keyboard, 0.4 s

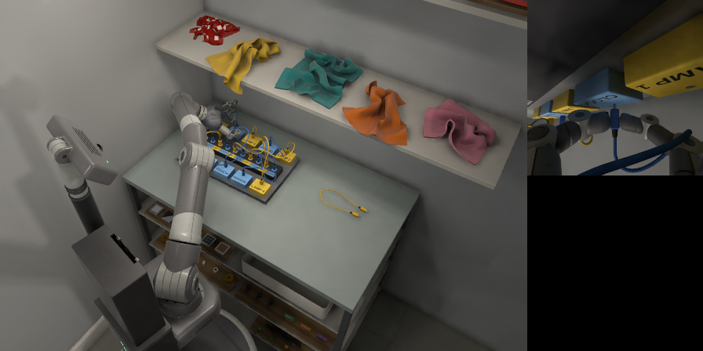R -104 1324 1472, 78 60 19, -19 -7 98, 8, tips 0 -17 158, 30 125 156, 0 14 160, -30 126 156. Base. Camera 1381, 0 74 67, 100 0 0

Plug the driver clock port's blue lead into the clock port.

> a2 r7 w1 k3 q1 j12 z8 thumb 0 -1 0 middle 0 -1 0
